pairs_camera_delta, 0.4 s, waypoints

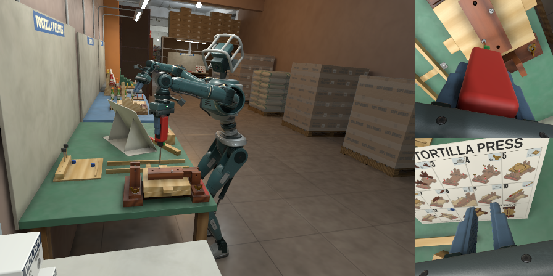R -478 -319 1792, -45 88 -18, -74 -25 62, 18. L -195 -32 1123, -10 95 28, -48 21 -85, 42. Base. Camera 1387, 8 -95 -29

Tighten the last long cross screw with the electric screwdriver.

R: position x=+0 y=+0 z=+0 | L: position x=+19 y=-1 z=-10 rotation rx=+0.2 ry=+0.4 rz=+0.6 grip=-10 | base forward=+0 left=+0 turn_left=+0.0
